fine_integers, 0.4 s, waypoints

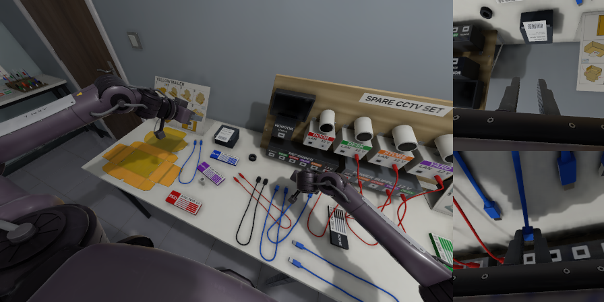R 627 -138 51, 61 -18 -77, 29 96 1, 14. L 553 353 313, 76 -21 -62, 26 97 0, 25. Base. Head 24 46. Camera 129 34 660, 63 28 -72, 41 -91 0
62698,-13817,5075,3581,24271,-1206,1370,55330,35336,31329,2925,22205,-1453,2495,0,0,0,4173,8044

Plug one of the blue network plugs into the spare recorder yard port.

66768,-12203,6764,737,24465,-229,26,55363,35369,31298,2953,22244,-1391,2495,-2,-5,1,4170,8044
